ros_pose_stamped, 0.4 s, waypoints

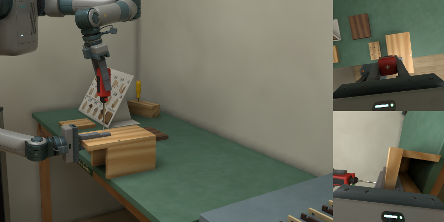R 482 -166 129, 79 61 0, 0 0 -100, 18. L 461 -97 312, 20 16 -97, 61 -79 0, 42. Base. Camera 812 -1563 599, -8 97 -25, 100 9 3
right_pose: {position: {x: 0.4823, y: -0.1658, z: 0.1291}, orientation: {x: -0.634, y: 0.312, z: -0.312, w: 0.635}}
right_gripper: {position: 0.0178}
left_pose: {position: {x: 0.4609, y: -0.0968, z: 0.3120}, orientation: {x: -0.939, y: -0.320, z: -0.122, w: 0.042}}
left_gripper: {position: 0.0418}
base: {forward: 0.0000, left: 0.0000, turn_left: 0.000}

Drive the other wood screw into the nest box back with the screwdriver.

right_pose: {position: {x: 0.4821, y: -0.1657, z: 0.1300}, orientation: {x: -0.629, y: 0.309, z: -0.314, w: 0.640}}
right_gripper: {position: 0.0000}
left_pose: {position: {x: 0.4610, y: -0.0974, z: 0.2979}, orientation: {x: -0.939, y: -0.320, z: -0.122, w: 0.042}}
left_gripper: {position: 0.0318}
base: {forward: 0.0000, left: -0.0002, turn_left: 0.000}
